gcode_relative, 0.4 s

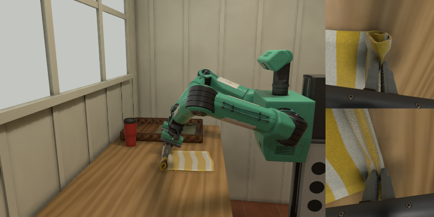R 629 -87 67, 35 2 -94, 94 5 35, 6. L 607 78 64, 34 1 -94, 94 5 34, 5. Base. Camera 400 1331 585, 17 -96 -21, -99 -17 -1

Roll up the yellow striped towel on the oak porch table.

T1 G91 G1 X-24.0 Y-0.6 Z-7.4 A0.3 B-9.4 C-0.3 S5.3
T2 G91 G1 X-23.7 Y-0.6 Z-7.5 A0.3 B-9.5 C0.0 S5.4
